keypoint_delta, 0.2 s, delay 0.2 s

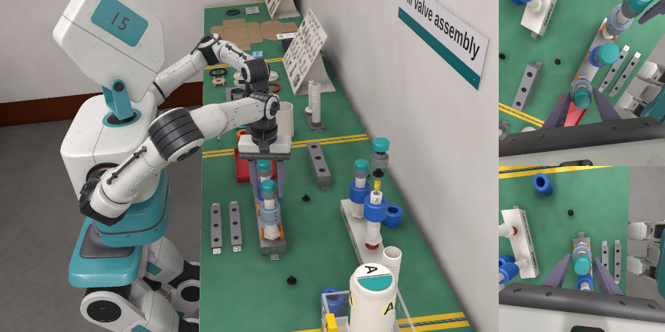R -15 789 1004, 0 100 0, -99 0 16, 56. L -29 788 1214, 0 100 0, -76 0 -65, 56. Base. Camera 994, -5 57 82, 100 8 0

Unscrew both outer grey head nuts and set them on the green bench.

R500500500498500490503500512 L499500499495501511508500493 B500500500
